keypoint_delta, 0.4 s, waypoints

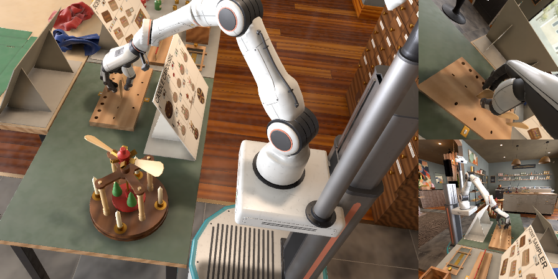R -268 975 1146, 1 99 15, -100 2 -3, 24, tips 21 44 176, 34 89 178, 9 89 177, -14 57 94, -30 56 85. Base. Camera 1059, 6 74 67, 100 -9 0

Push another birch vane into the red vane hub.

R499500497505500501496500501t500500500i499500500m500500500r500500500l500500499 B500500500
